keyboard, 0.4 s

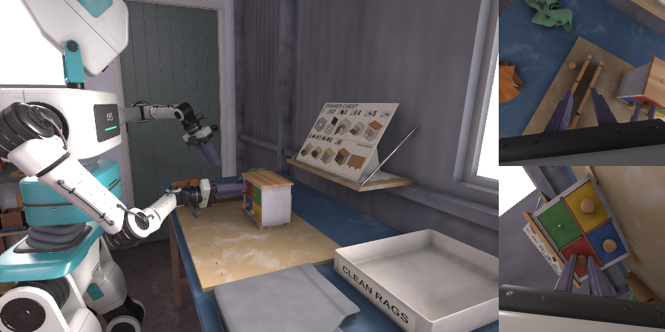R -27 330 1054, 93 0 36, -23 77 60, 25. L -156 266 1224, 42 88 21, 78 -24 -57, 40. Base. Camera 448, 0 22 98, 100 0 0

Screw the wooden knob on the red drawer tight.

R> k3 l1 z15
